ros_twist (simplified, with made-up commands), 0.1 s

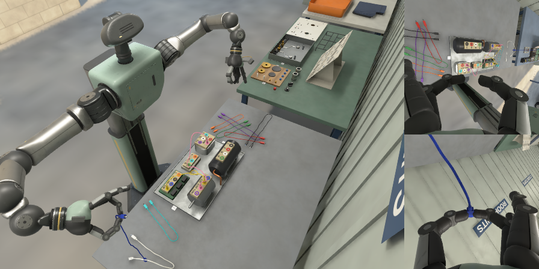R 515 -515 535, 64 67 -38, -47 73 49, 6, tips 0 -15 128, 23 77 146, 0 10 131, -23 77 145. L 424 328 414, 23 -52 -83, -7 -85 51, 22, tips 0 21 129, 23 -103 129, 0 -19 130, -23 -100 132. Base. Camera 905 -640 1247, -38 54 -75, 84 55 -4

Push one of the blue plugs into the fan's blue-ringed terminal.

right_twist: {linear: {x: -0.012, y: 0.150, z: 0.005}, angular: {x: 0.00, y: 0.00, z: 0.00}}
right_gripper: {position: 0.000}
right_thumb: {thumb_x: 0.000, thumb_y: 0.000, thumb_z: 0.000}
right_index: {index_x: 0.000, index_y: 0.000, index_z: 0.000}
right_middle: {middle_x: 0.000, middle_y: 0.000, middle_z: 0.000}
right_ring: {ring_x: 0.000, ring_y: 0.000, ring_z: 0.000}
left_twist: {linear: {x: 0.000, y: 0.000, z: 0.000}, angular: {x: 0.00, y: 0.00, z: 0.00}}
left_gripper: {position: 0.022}
left_thumb: {thumb_x: 0.000, thumb_y: 0.000, thumb_z: 0.000}
left_index: {index_x: 0.000, index_y: 0.000, index_z: 0.000}
left_middle: {middle_x: 0.000, middle_y: 0.000, middle_z: 0.000}
left_ring: {ring_x: 0.000, ring_y: 0.000, ring_z: 0.000}
cmd_vel: {linear: {x: 0.000, y: 0.000}, angular: {z: 0.00}}
